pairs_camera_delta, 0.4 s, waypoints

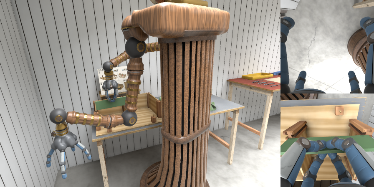R -237 56 1308, 6 95 32, -87 -11 48, 8, tips 0 -14 176, 12 -3 176, -2 14 177, -13 3 177. L -408 386 892, 7 95 29, -20 -28 94, 195, tips 0 110 179, 110 0 179, 0 -110 179, -110 0 179. Base. Camera 683, -7 -95 -30

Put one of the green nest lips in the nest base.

R: position x=+1 y=+7 z=+1 grip=-8 thumb thumb_x=-7 thumb_y=+28 thumb_z=-21 index index_x=-31 index_y=+23 index_z=-26 middle middle_x=+20 middle_y=-39 middle_z=-34 ring ring_x=+39 ring_y=-21 ring_z=-36 | L: position x=+0 y=+0 z=+0 | base forward=+0 left=-1 turn_left=+0.0
